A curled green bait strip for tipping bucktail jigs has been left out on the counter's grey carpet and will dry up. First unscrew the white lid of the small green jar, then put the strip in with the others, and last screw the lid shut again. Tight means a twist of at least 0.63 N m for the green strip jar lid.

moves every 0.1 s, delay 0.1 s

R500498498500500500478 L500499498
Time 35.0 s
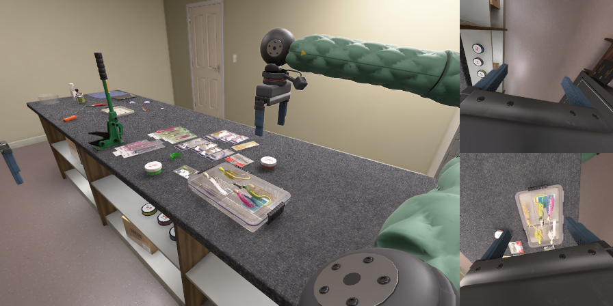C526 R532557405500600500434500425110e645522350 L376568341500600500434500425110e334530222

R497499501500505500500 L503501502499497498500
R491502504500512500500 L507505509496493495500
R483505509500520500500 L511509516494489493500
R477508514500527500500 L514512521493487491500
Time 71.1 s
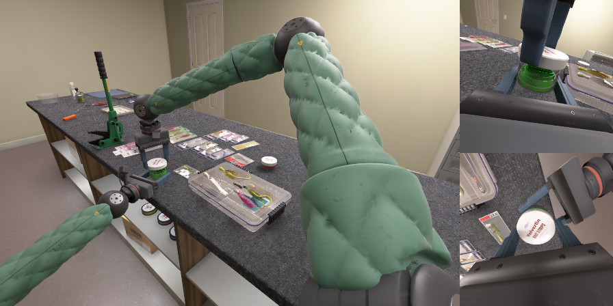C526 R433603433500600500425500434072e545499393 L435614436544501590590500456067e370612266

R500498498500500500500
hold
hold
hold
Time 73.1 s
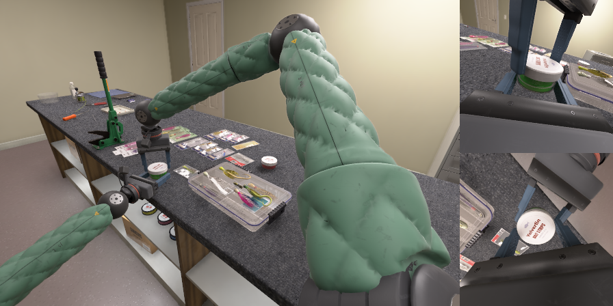C526 R434608433500600500402500479072e542497392 L435614436544501590590500456067e370612266

R501501498500556500500
R501502498500556499500
R501501498500556499500
R501501498501555500500
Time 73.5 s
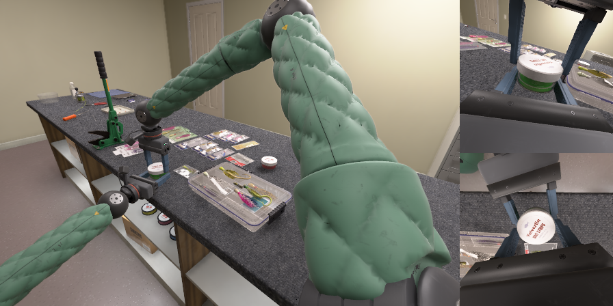C526 R434608433500600499416500554072e536489388 L435614436544501590590500456067e370612266

R501500498501556500500 L502495498501500500500
R501500498500556499500
R500500498500556500500e474497495
R499499498500556500500e484504502
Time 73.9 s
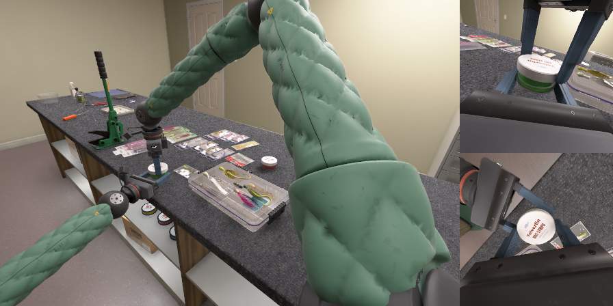C526 R434608433500600500480500598072e528481382 L435614436544500590590499456067e371612266

R501500499500556500500e490510506
R501500499500556500500e491511506
R500499498500555500500e491511506
R499498498500555499500e491510507
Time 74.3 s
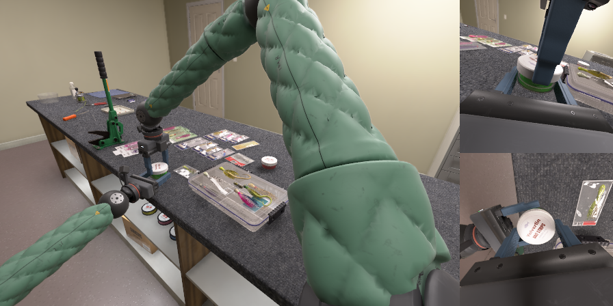C526 R434608433500600500556500583072e526479381 L436614436544501590590499456067e371612267

R499498498500556499500e491511507
R500499498500556500500e492511507
R500499499500556500500e492511506
R500498499500556500500e492511507
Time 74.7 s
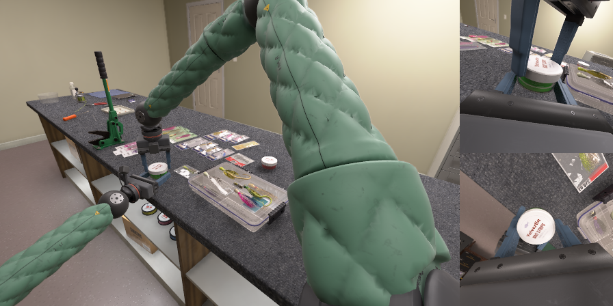C526 R434608432500600500598500518072e526479381 L436614436544500590590499456067e371612267

R500498499500555500500e492511507
R500498499500554500500e493512508
R500498499500550500500e500519513
R500498499500544500500e509526518
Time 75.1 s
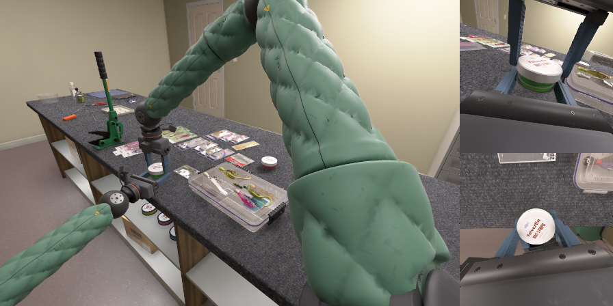C526 R434608432500600500582500443072e526479381 L436614436544500590590500456067e371612267

R501499499499534500500e511528520
R501498499499525500500e508526518
R500499499500516500500e501520513
R499499500500511500504
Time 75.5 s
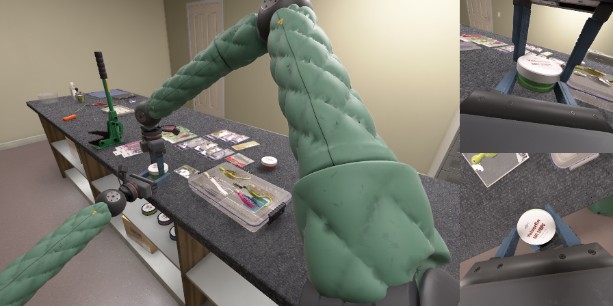C526 R434608432500600500556500417073e533486386 L436613436549501587587500451067e373617266

hold
hold
R499499499 L500498500
hold
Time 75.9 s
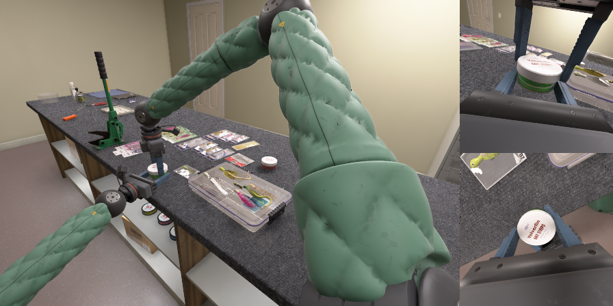C526 R434608432501600500554499416072e534487387 L436613436549500587587499451067e374619266

hold
L501498500501494501540
L500498500501494500540
L500498500501494500540
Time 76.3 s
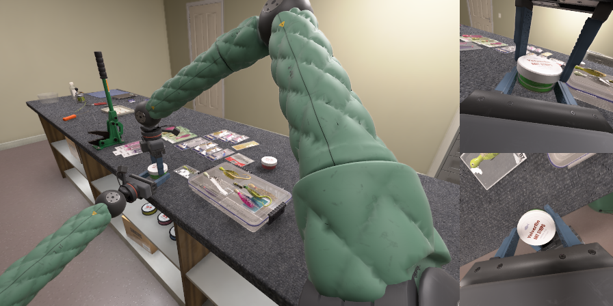C526 R434608432501600500554499416072e534488387 L436614436549500587587500451067e374619266

L500498500500494501540
L499498499500496501519
hold
R499497501 L498499493
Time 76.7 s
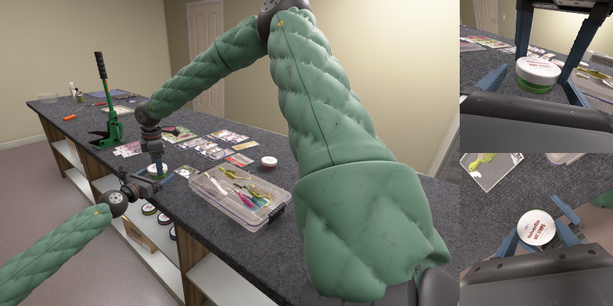C526 R434609433500600500549500413072e534487387 L436614436545500589589500455110e371613266

R497497505e493516509 L493496483
R493497511e494524513 L488497473
R491498517e493531517 L485497467
R487497525500502500500e489536519 L484494465
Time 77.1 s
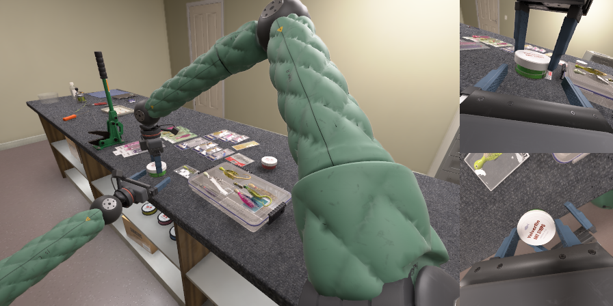C526 R431608436500600500549499413072e534490389 L432614429544500590590500456110e365610262

R484497532500504501500e479534516 L485489467
R481498537501505501500e467530512 L489485472
R479498539501506500500e459527508 L492484477
R478502539501506500500e455530508 L493483481
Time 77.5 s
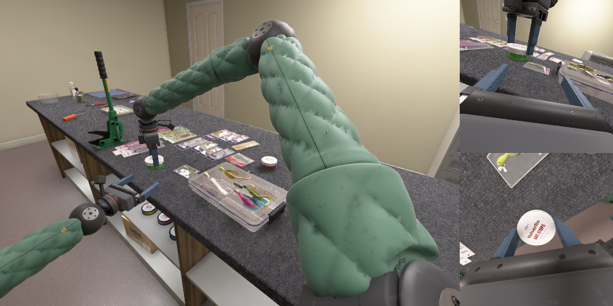C526 R424608451500600499544499410072e530500394 L426610417544500590590500456110e354603251

R481509534501505500500e456534508 L495486485
R487517525501505500500 L498489490
R493522514501504500500 L500494494
R497523506501503501500
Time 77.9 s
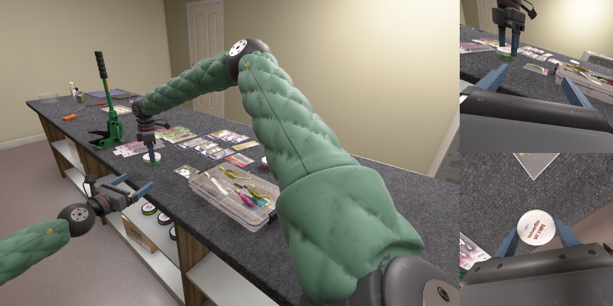C526 R418614464501600499537499407072e517509396 L424606412544500590590500456110e349596247

R499520500
R500516498500501500500
R500511498
R500506498500500500516
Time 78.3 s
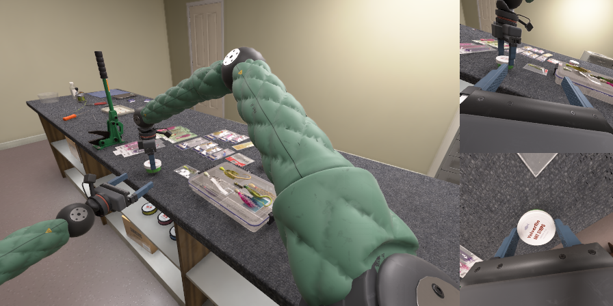C526 R417623465500600500535500406072e513514397 L424606411544500590590500456110e348596246

R501501499
L501497498
hold
R501498498
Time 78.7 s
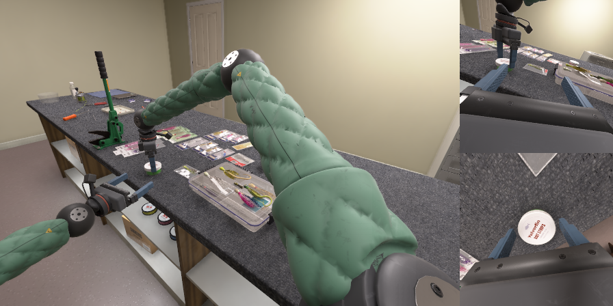C526 R417624465500600500535500406088e513515397 L424606411544500590590500456110e349596246

hold
hold
hold
hold
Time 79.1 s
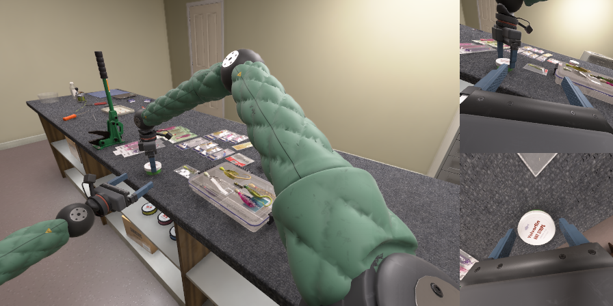C526 R417624465500600500535500406088e513515397 L424606411544500590590500456110e349596246

hold
L502497499
hold
hold
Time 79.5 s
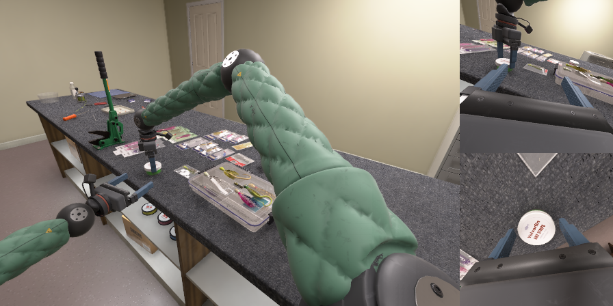C526 R417624465500600500535500406088e513515397 L424606412544500590590500456110e349596246

hold
R500489499
R500480499
R500470498e494501499
R501466498e495500499
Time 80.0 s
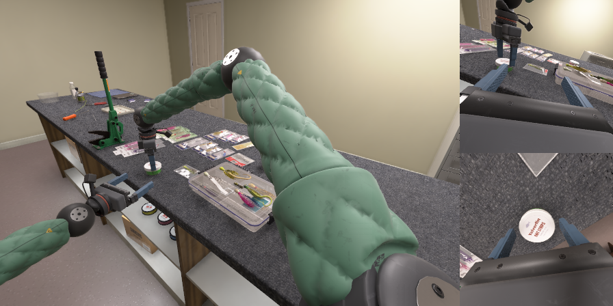C526 R417621465500600499535500406088e513513396 L424606412544500590590500456110e349596246

R501464499e494498498
R500466498e492498498
R500470498e491500498
R500476498e490503499
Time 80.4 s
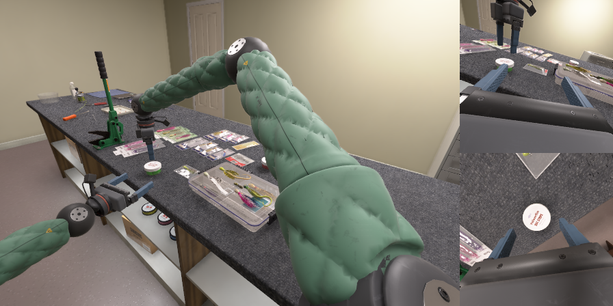C526 R417608465500600500535500406088e516508395 L424606412544500590590500456110e349596246

R500486499
R500493499
hold
hold
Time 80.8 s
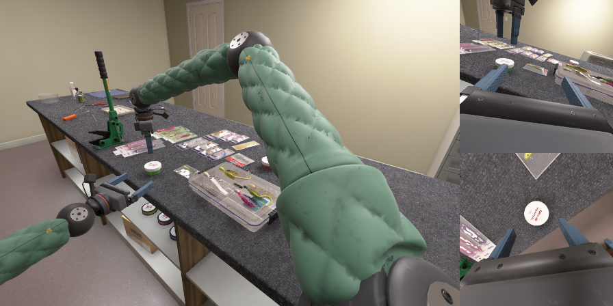C526 R417602465500600500535500406088e517505394 L424606412544500590590500456110e349596247

hold
hold
hold
hold
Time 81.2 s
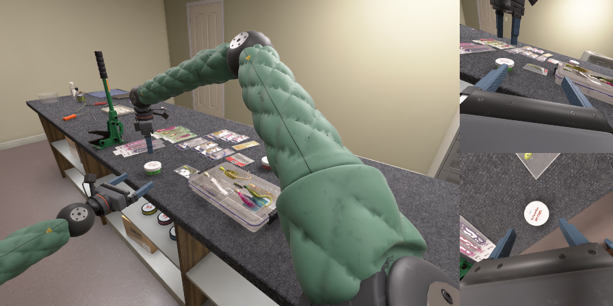C526 R417602465500600500535500406088e517505394 L424606412544500590590500456110e349596246

hold
hold
hold
hold
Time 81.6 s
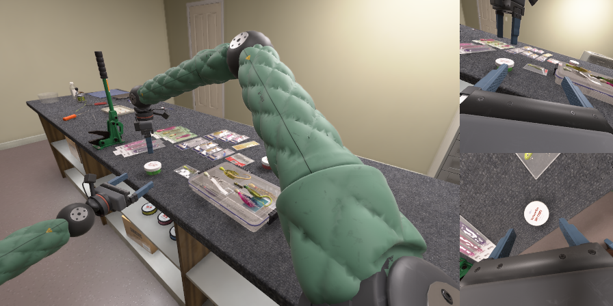C526 R417602465500600500535500406088e517505394 L424606412544500590590500456110e349596247

done
